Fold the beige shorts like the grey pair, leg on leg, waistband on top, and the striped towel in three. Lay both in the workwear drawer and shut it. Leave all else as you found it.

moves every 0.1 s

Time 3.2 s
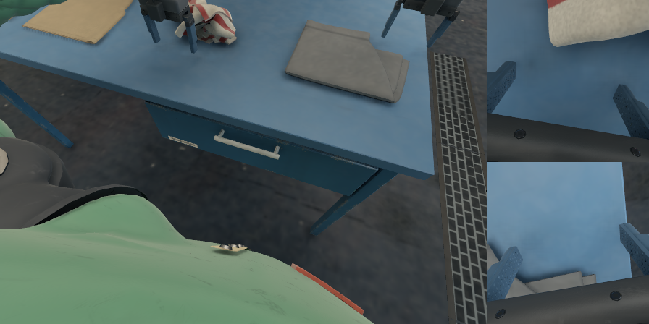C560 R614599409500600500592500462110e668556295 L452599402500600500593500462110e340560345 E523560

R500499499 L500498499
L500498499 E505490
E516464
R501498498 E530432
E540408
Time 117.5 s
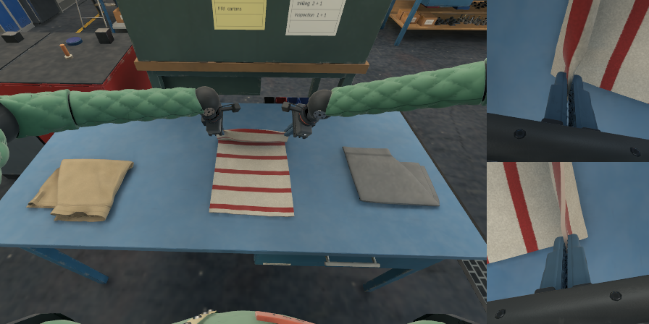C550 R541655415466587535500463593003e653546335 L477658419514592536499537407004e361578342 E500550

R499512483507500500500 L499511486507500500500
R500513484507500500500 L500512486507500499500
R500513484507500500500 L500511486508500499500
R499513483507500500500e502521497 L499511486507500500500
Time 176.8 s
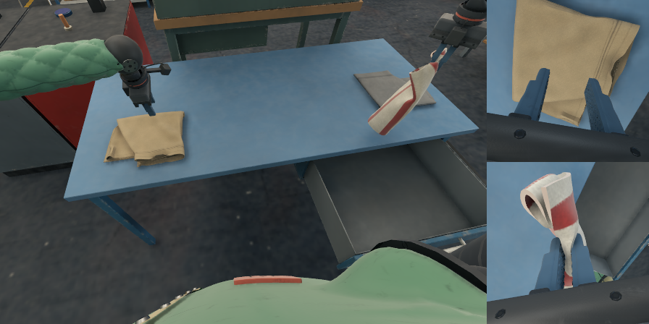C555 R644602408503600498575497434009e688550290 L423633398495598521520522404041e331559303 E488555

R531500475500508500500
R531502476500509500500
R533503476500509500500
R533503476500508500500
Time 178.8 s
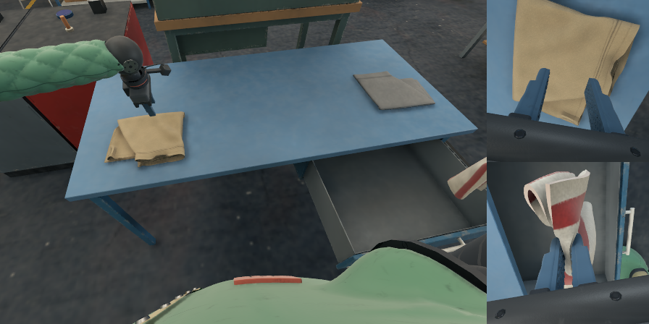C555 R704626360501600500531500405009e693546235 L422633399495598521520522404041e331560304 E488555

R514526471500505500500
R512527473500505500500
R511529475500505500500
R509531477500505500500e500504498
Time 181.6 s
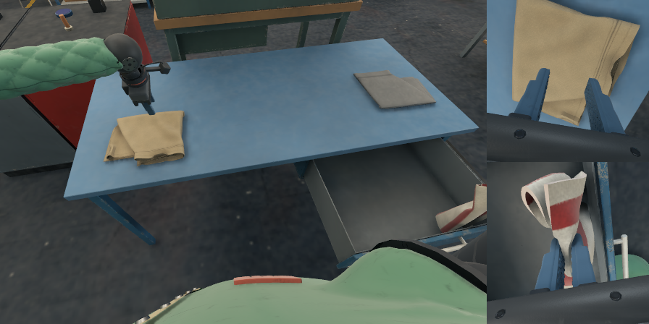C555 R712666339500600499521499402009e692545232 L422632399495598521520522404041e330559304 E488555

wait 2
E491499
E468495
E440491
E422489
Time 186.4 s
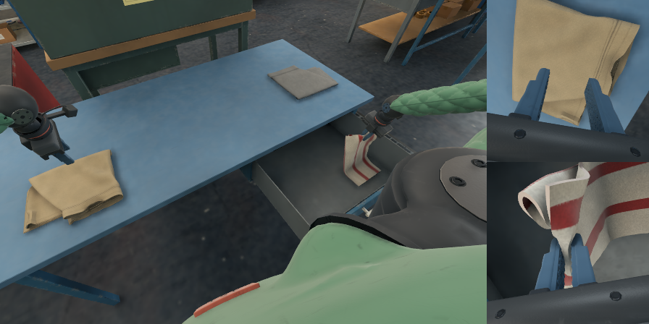C552 R640696440489598517553520418009e665556339 L369633359488598518552522418041e317560238 E467552

R492514509503500502500
R493514509503500501495
R491513509503500501500
R492513509503500502500
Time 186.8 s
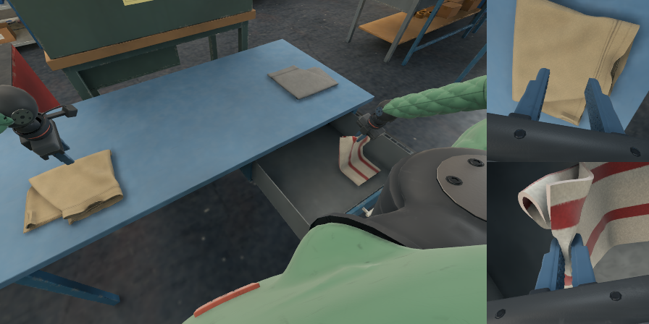C552 R636703445487597520552524418009e660558347 L369632359488598518552522418041e317560237 E467552

R492513509
R493513509502500501500
R492513510503500502500
R492514509503500502500e483513518
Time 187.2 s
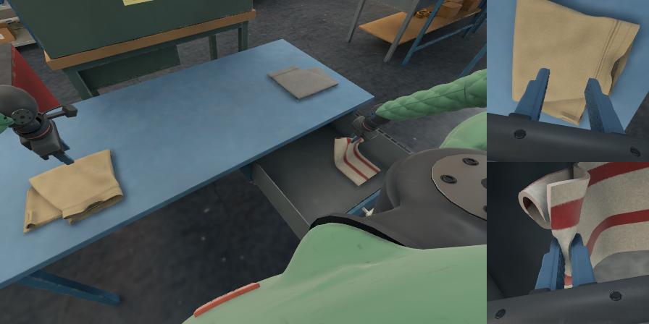C552 R634710449485596523552528419009e654561354 L369632359488598518552522418041e317560237 E467552

R492513509503500502500
R492514508503500501500
R492514509504500501500
R492514509503500502500
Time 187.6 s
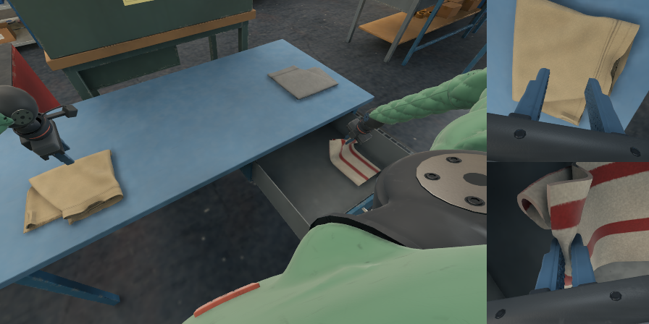C552 R630717453483595526552531420009e649566359 L369633358488598518552522418041e317560237 E467552

R493514509503500502500
R492513509503500502500
R493513509504500501500
R492514509504500502500
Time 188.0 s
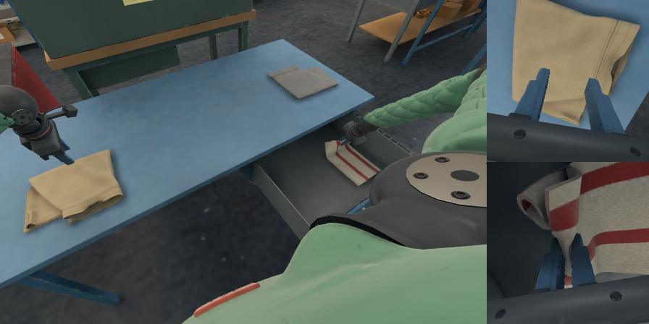C552 R627724457481594530551535421009e645572363 L369633358488598518552522418041e317560237 E467552

R492514509504500502500
R492513508503500502500e489528503
R494510507503500502500e491525501
R496507504503500501500e493521501
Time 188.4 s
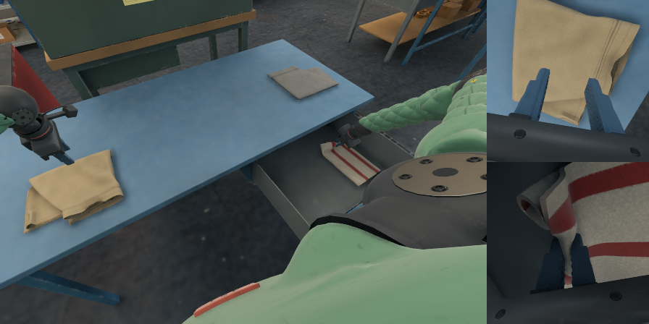C552 R625731461478592533550540423009e641581364 L369633358488598518552522418041e317560237 E467552

R497501503
hold
hold
hold
R500498499
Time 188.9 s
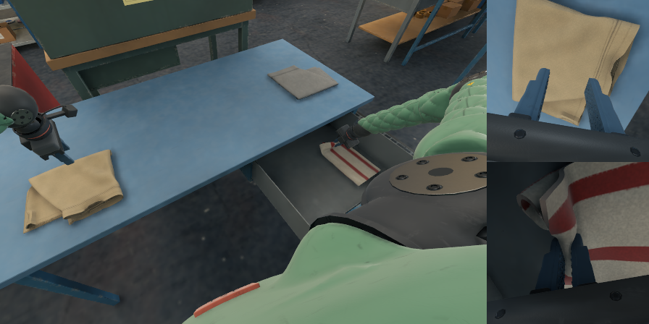C552 R624732462478591534550541423009e641582364 L369632358488598518552522418041e317560237 E467552

hold
R499498500500500500511
R498497501
R496496502501500501523
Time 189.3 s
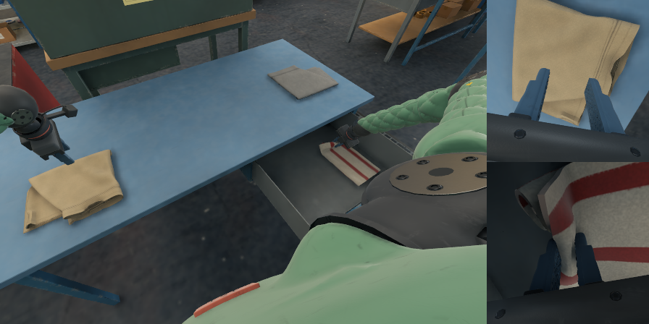C552 R624732463478591534550540423020e641582364 L369633358488598518552522418041e317560237 E467552

R496496503e497512499
R497497504502500501512
R497496504502500501500
R496495504503500502511
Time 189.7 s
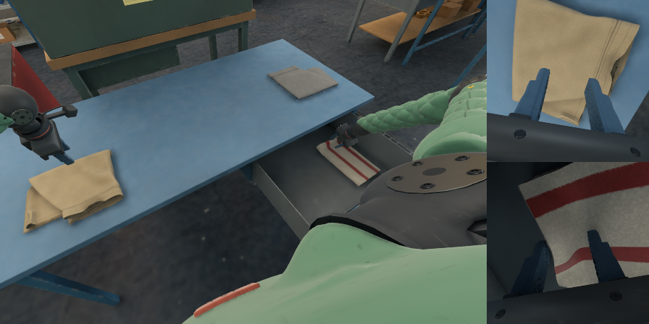C552 R623731465477590536549543424044e641584363 L369632358488598518552522418041e317560237 E467552

R496495503
R498496502502500501500e497510499
Re497510499
hold
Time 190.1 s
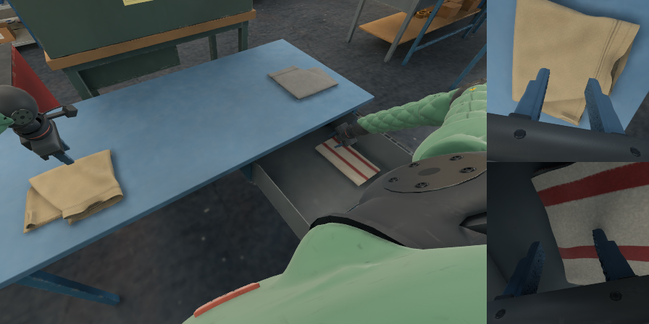C552 R622731466475589538548545425055e642585361 L369633358488598518552522418041e317560237 E467552

hold
R502489495
R505479491499501499500
R509467487498501499500
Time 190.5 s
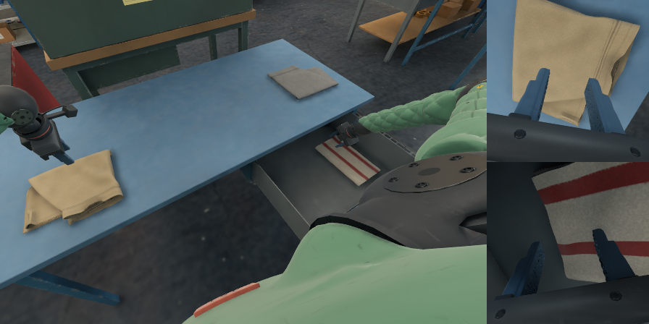C552 R623727464476589538548545425055e645581360 L369633358488598518552522418041e317560237 E467552

R510460482498500498500
R511456479497497497500
R509455476497494496503
R508455474496492495500
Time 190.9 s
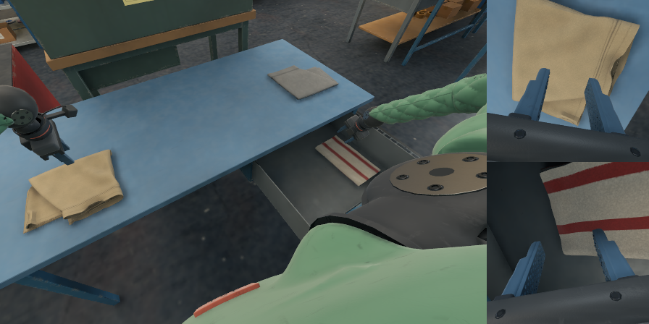C552 R627710456478592534553540425055e654565354 L369633358488598518552522418041e317560237 E467552

R506454472496491494500
R504454471496490494500
R502454470496490494500
R499455470496490494500
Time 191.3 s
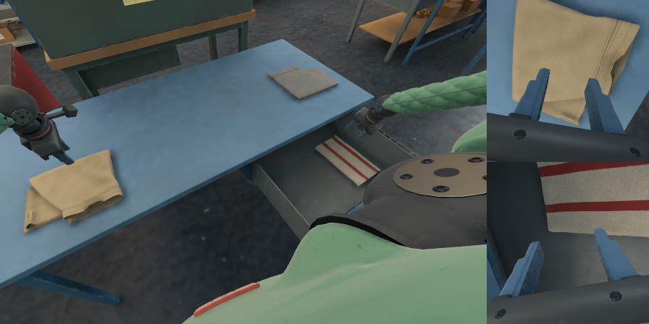C552 R629692444483595526566531431058e663550342 L369633359488598518552522418041e317560237 E467552

R496458473496491494500
R493462477496491494503e509486483
R491466481496490495500 L500499499500500500503
R486470486496488496500 L499499499
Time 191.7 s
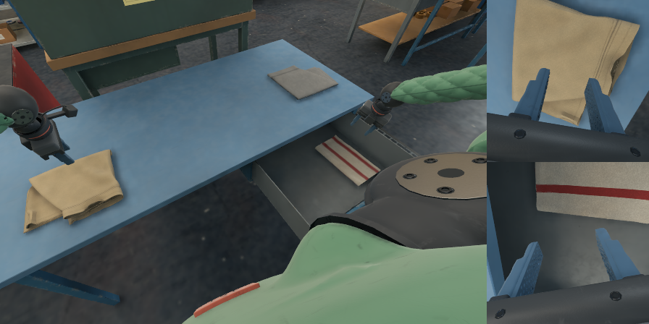C552 R626676435488597520577522440061e669541333 L369633359488598518552522418041e317560238 E467552

R482473488497486496500 L498499498499500499504
R476474488498485497500 L497499498
R472473486499484497500 L496499497
R469474485499484497503 L494500496
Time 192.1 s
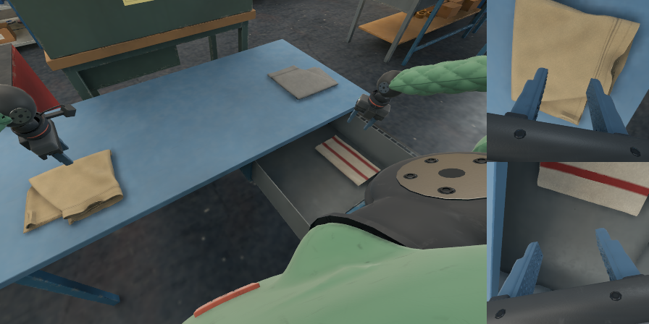C552 R617665430490598514589516458061e670538329 L368633358489598517553520417045e317560237 E467552

R466474484498484498500 L493500496499500499504
R462475483498484498500 L491500496
R460477483499485497500e498507506 L490501497
R456477482499484497500e497508508 L489502496499500500500
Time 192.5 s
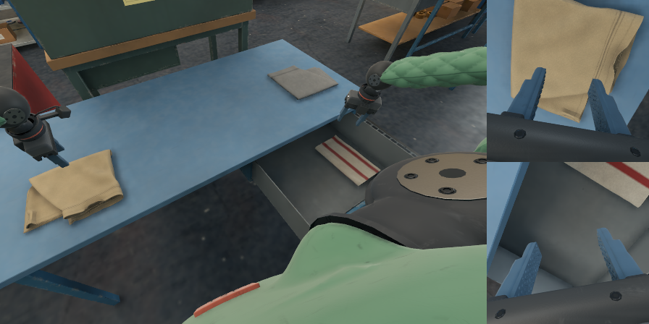C552 R602655423491599510597511479064e670537328 L365634358490598516553519417049e317560235 E467552

R455477481498484497500e495509512 L489501496499500499504
R455480480498484497500e495511513 L488501496
R452480481498484498503 L488500496
R451483481498484498500 L488501495499499500500
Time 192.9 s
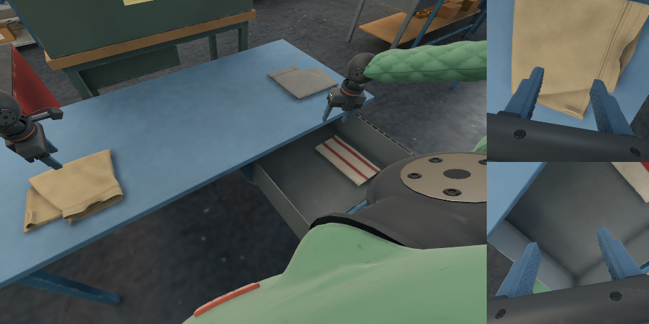C552 R582647416493600506600507503064e669539331 L360634356491598515553517417053e316560233 E467552

R451484481499485498504 L488502496499499499504
R450486481499484497500 L488502496499500499500
R451487482499484497500 L487502496
R452490482498484497500 L488502497499500499500
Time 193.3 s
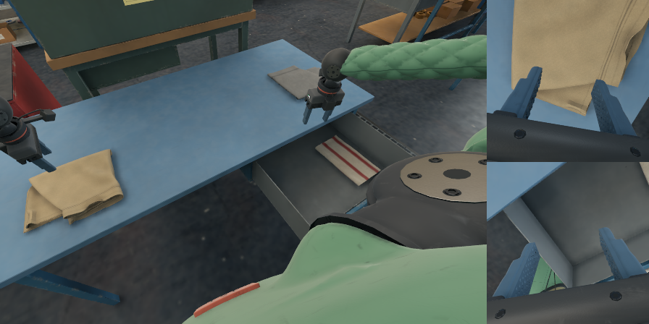C552 R562641408496600503597503526068e665545341 L355635355491599513553516417057e316561230 E467552

R454492483498485498500 L489502497499500499503
R455494484499485498500 L490501497
R456496485499485498503 L490501497499500500500e501500504
R457497486499486499500 L490501498499500499500e501498505
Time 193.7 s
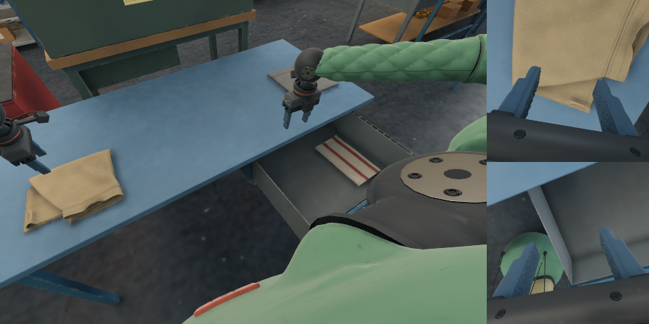C552 R543639402499600501589500546068e657555352 L351637355492599512554514417060e316561229 E467552

R459498487499487500500 L491501499499500499500e501499505
R475499492499492500500 L494501498e502503507
R491499496
hold
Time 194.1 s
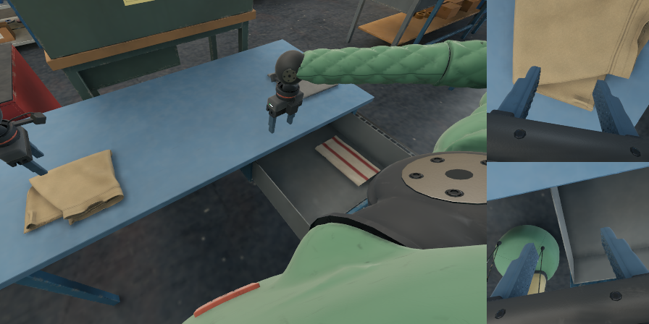C552 R532640398500600499582501557071e651561359 L348638354493599510554512417060e316561228 E467552

L501498498
hold
hold
hold
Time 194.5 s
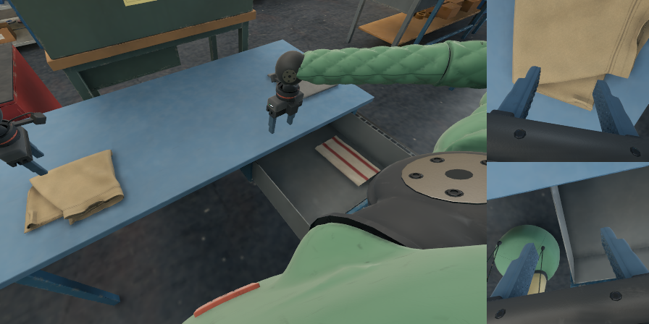C552 R532640398500600499582501557071e650561359 L348638354493599511554513417060e316561229 E467552

hold
R481498495500494500500 L496500499499500499500
R463498491500489500500 L491501499498500499503
R453499490500487500500e462526534 L488503500
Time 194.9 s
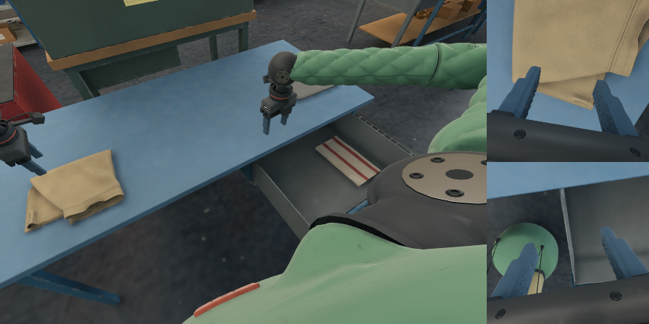C552 R525640397500600499578501563071e645565364 L346639355494599509554511416060e316562229 E467552

R453499491500487500500e461523533 L488504500499500499500
R453498491499486500500e459523532 L488503500499500499500
R454498491499486500500e455523531 L489501500498500499500
R453498492500487500500e454522530 L489502501
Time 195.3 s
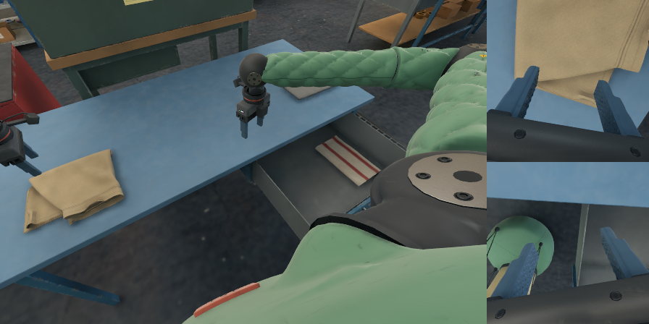C552 R505639393500600497563502577071e630573376 L342640355496600507554508416063e317562229 E467552

R454499493500487500500 L489503501499500499500
R452499493499487500500 L488504501499500499500
R452499494499487500500 L487503502499500499503
R452499495500487501500 L488504502498500499500
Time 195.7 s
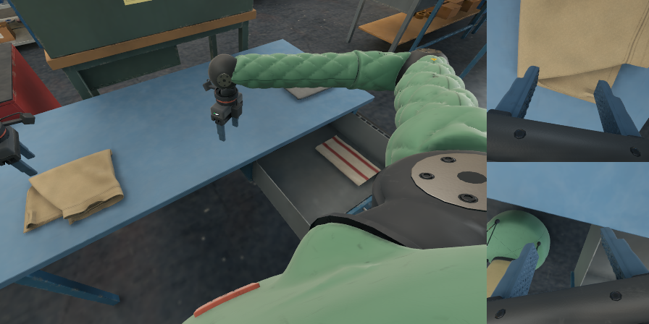C552 R485640391501600496548503588071e611581387 L337642356497600505554505416063e317563230 E467552

R452499495500487501500 L488504502
R452499495499486500500e446512519 L489504502499500499500
R453499496499487500500e446509517 L489504502499500499500
R452499497500487501500e445509515 L489504502498500499500
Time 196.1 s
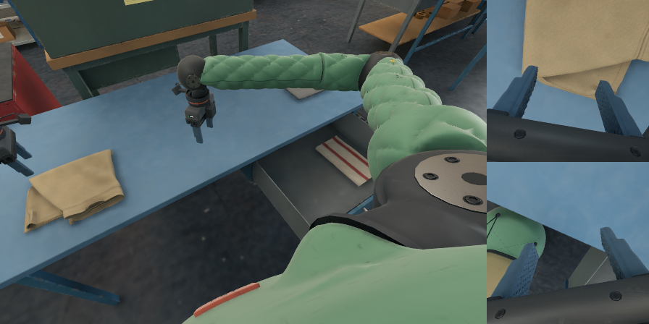C552 R465640389501600495529504596071e591586394 L332645358499600502554503416066e318564232 E467552

R453500497500487501500 L490505502498500499500
R452500498500486500500 L490504503
R454500498499487500500 L492504504499500499503
R454500498499487501500 L492505504498500499500
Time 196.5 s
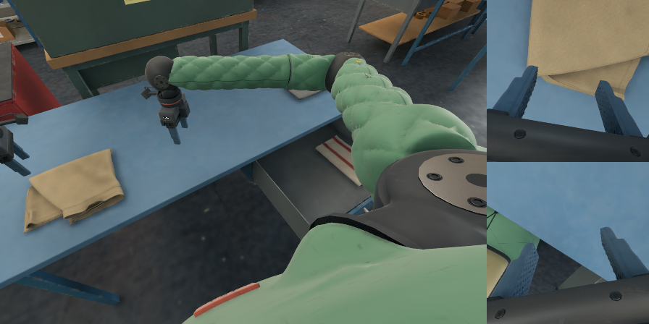C552 R445640388503600495510505599071e570589398 L328647359501600500554500416066e319565234 E467552

R453499498500487501500 L493505504498500499500e505503517
R455500499500487500500e448501503 L493505503
R455500499500486500500 L493504504499500500500
R457500499500487501500 L494505503498500499500
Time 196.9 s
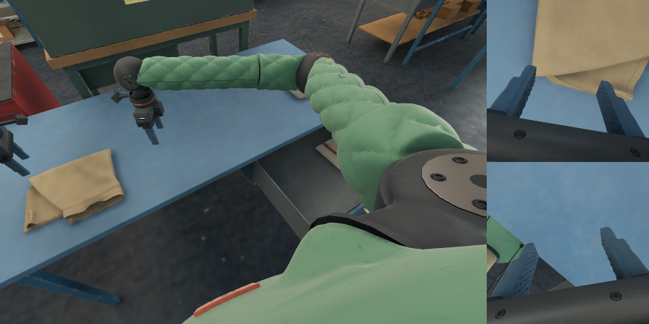C552 R426641388504600494491506599071e550589399 L324650361502600498554497416069e320565238 E467552

R456501499499487501500 L496506504498500499500
R457501500499489501500 L496505504498500499500
R457503500499491500500 L497505504
R458507500499493500500 L497506504499500500500
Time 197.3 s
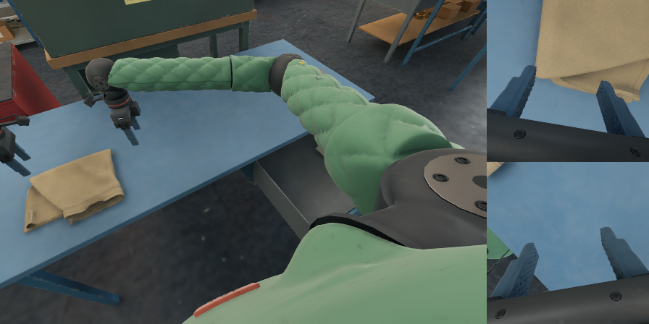C552 R407643388505600493474508596071e531590397 L322653362504600495554494416069e321567241 E467552

R458509500499493501500e451502490 L497507504499500499500
R459512501499493501500 L498508504498500499500
R459515503499493501500 L498508503
R459518503499493501500 L498509504499500500500
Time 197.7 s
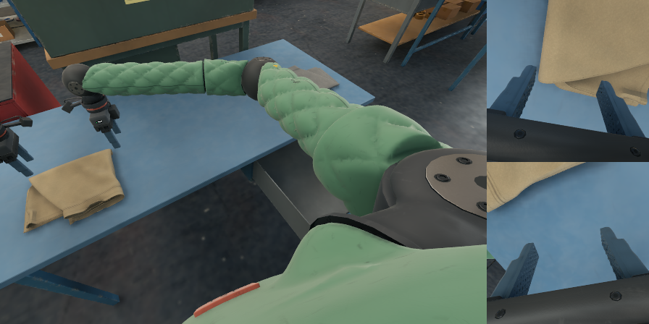C552 R389648388505599491464510593071e513590393 L321657364505600493554491416069e323569245 E467552

R459520503499493500500 L498510504499500499500
R460521503499493500500 L498510504498500499500
R460522504499493501500 L498509503
R460522505499493501500 L499510503499500500500
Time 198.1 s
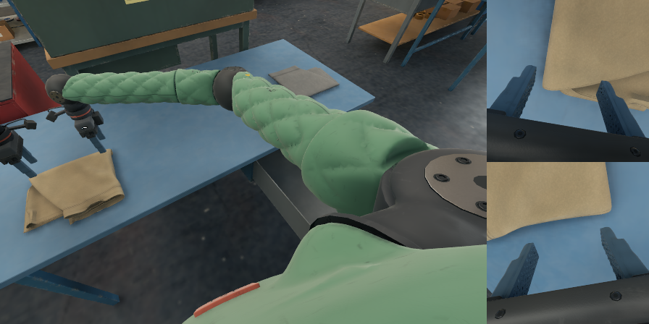C552 R371658390507599489455513588071e494593384 L320662366506599490554488417069e325572248 E467552

R461522504499493501500 L499510503499500499500
R469518503499494501500 L499508503498500499500
R479513503500496501500 L500505502
R490505503e472497481
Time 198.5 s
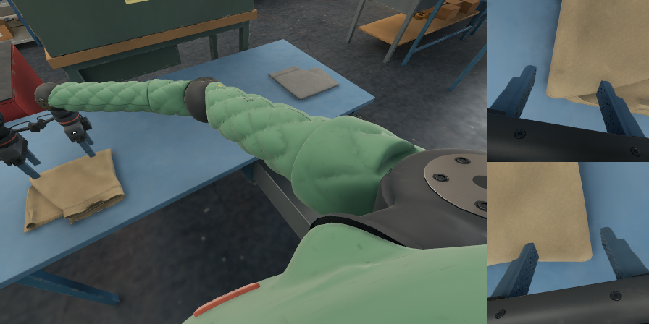C552 R357666391508599487447515584071e478594374 L319667367508599488554486417069e327575252 E467552

L502498500
R502497500
hold
hold
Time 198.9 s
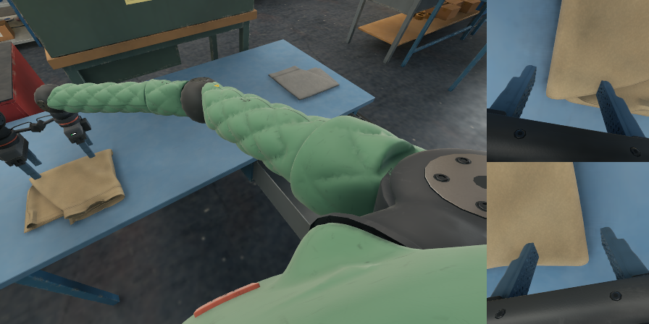C552 R356667392507599488447514584071e477593374 L319667368508599488554486417069e327575252 E467552

hold
R501499500
hold
hold
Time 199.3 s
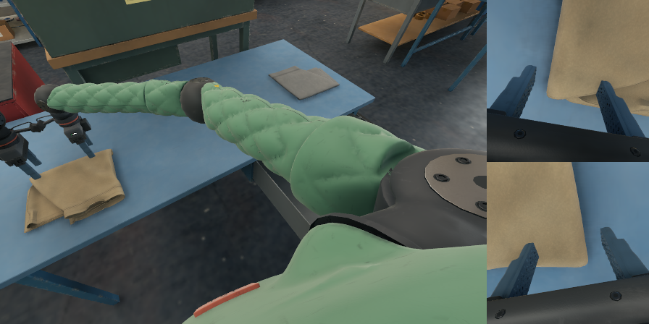C552 R356667392507599488447514584071e477593373 L319667368508599488554486417069e327575252 E467552

hold
R503501499500499500500 L502501499
R503505498 L503504499
R504509497 L504508498
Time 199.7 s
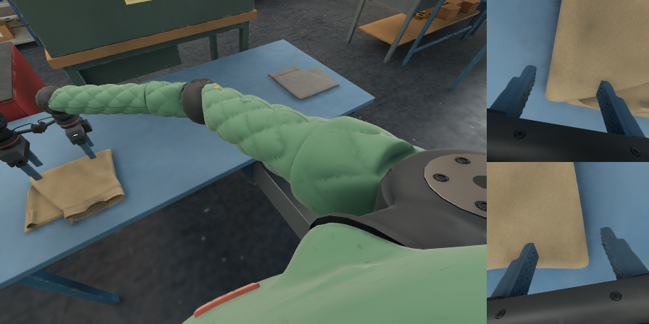C552 R356669391507599488446514583071e477594373 L319669367508599488554486417069e327575252 E467552

R504511496 L504511498
R505513496 L505512497
R505512496 L505511498
R504510497 L504509498e507509512
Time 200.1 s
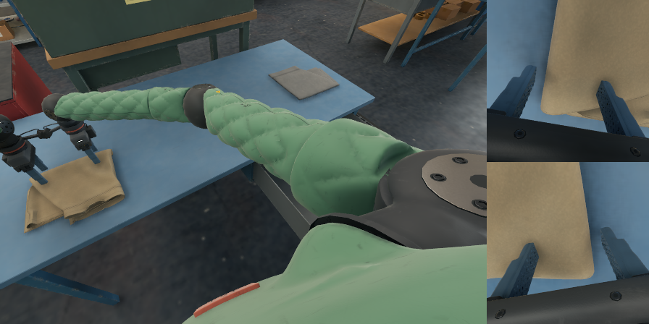C552 R358675390507599488446514583071e478597372 L321675367508599488554486417069e328578252 E467552

R503506498 L503506499
R502502498 L502502499
hold
hold
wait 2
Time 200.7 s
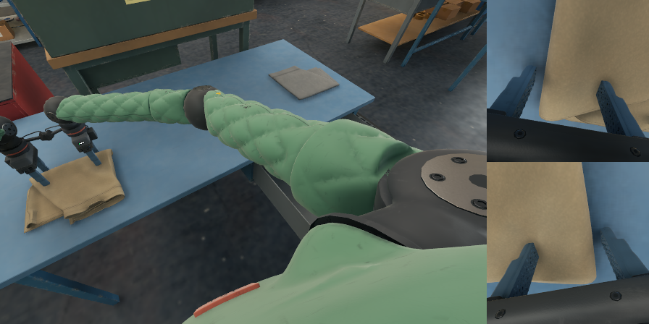C552 R358676390507599488446514583071e478598372 L321676366508599488554486417069e328579252 E467552

hold
R502498500 L502497500
hold
hold
R502498499
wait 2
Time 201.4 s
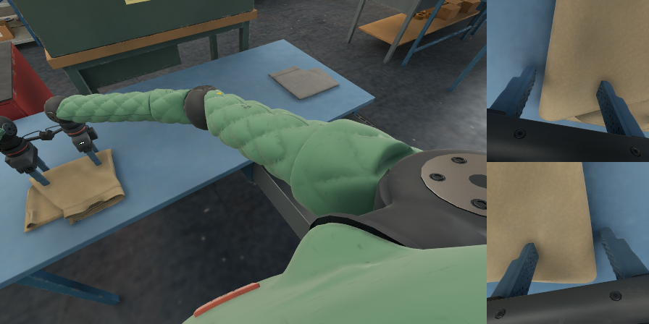C552 R358676390507599488446514583071e478598372 L321676367508599488554486417069e328578252 E467552

R502499499 L502500499
R502501499 L502501499
R502502499 L502502499
R502502499 L501502499
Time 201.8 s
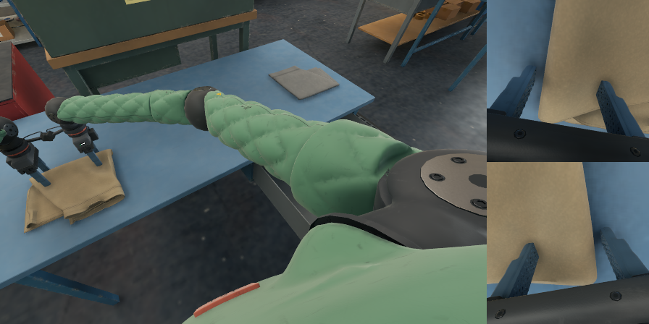C552 R358677390507599488446514583071e478599372 L321677366508599488554486417069e328579252 E467552

R502502499 L501502499
R502502499 L502502499
R502502499 L502502499
R502502499500499499500 L502503499
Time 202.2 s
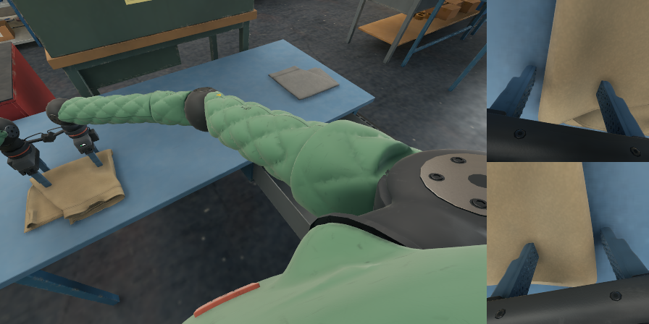C552 R358678390507599489446513583071e478599372 L321678367507599489554487417069e328580253 E467552

hold
hold
R502503498 L502502499
R502503498499500500491 L502502498499500500493
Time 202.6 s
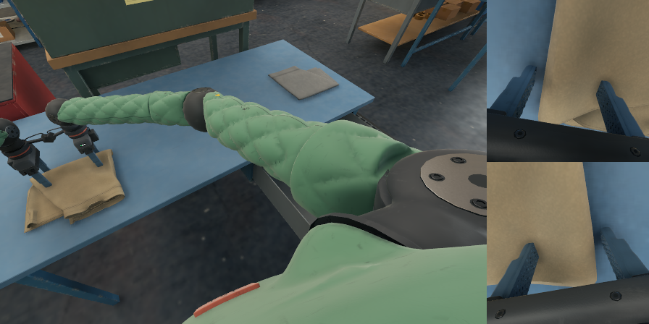C552 R358678390508599489446513583071e477599372 L321678367507599489554487417069e328580253 E467552

R502502497 L503502497
R503502496499500499482 L503502496499500499484
R504502495 L504501495
R504501495499500499490 L504501495499500499490
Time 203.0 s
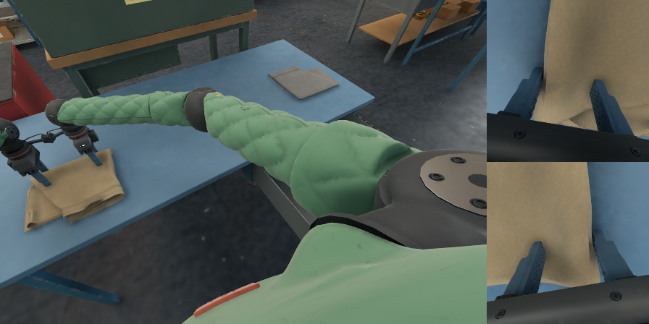C552 R359678389508599488446514583045e477600372 L322678366508599488554486417045e328580252 E467552

R505501495 L504501495
R504500496499500500490 L503501496499500500490
R504501496499500500500 L504501496
R504502497499500500490 L503502496499500500490
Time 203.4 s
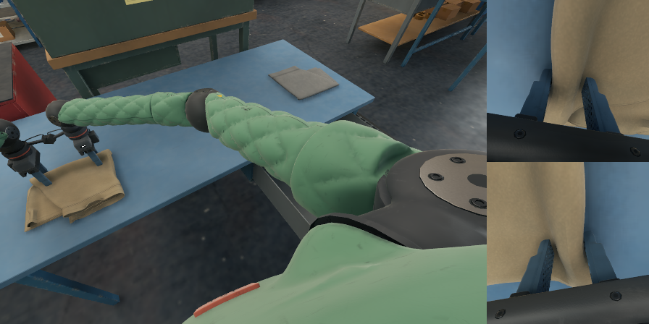C552 R359678388509599487446516583026e478600372 L323678365508599487554485417026e327580252 E467552

R504501496499500499490 L503502496499501499490
R504502497499500499490 L503502496498501499490
R504502497498500499490 L503502495498500499490
R504503496498500499491 L504503495498500499491
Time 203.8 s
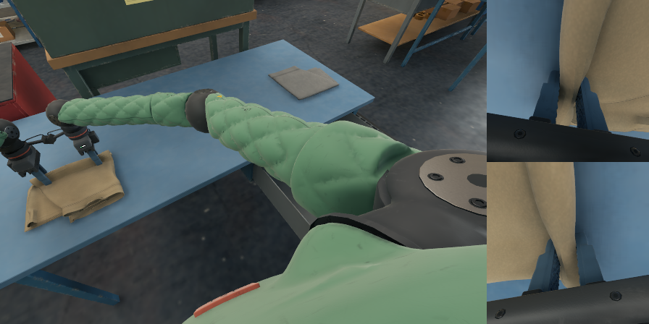C552 R360678387510598484446519582016e478600372 L323677364510598485553482417016e328580252 E467552

R504501496499500499500 L504503495
R505503495499500499492 L504504495498500499493
R504502496498500498492 L503503495498500499493
R504503496497500498493 L503503496498500499494
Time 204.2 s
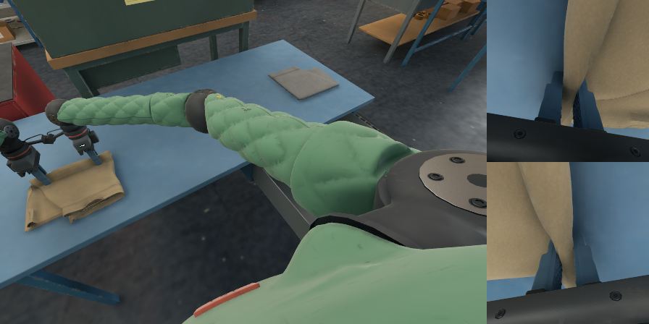C552 R360677386512598482446522582013e477601372 L324677363512598482553479418012e327580252 E467552

R503502497498500499493 L503502496498500499494
R504502498500500500493 L502502497499500500494
R503502498
R503501499 L502501497
